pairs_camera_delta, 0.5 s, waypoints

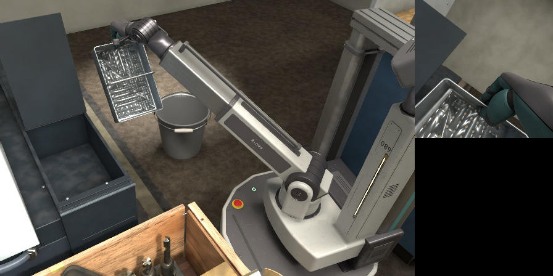R -341 -351 1383, -39 42 82, -47 -85 21, 0, tips 14 38 122, 21 50 120, 4 52 122, -12 51 118, -27 63 107. Camera 1455, 6 -75 -66

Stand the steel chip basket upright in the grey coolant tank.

position x=-83 y=+110 z=-139 rotation rx=-7.6 ry=+1.2 rz=-4.8 thumb thumb_x=+7 thumb_y=+35 thumb_z=-21 index index_x=-2 index_y=-16 index_z=-7 middle middle_x=+1 middle_y=-5 middle_z=-2 ring ring_x=+0 ring_y=-4 ring_z=-2
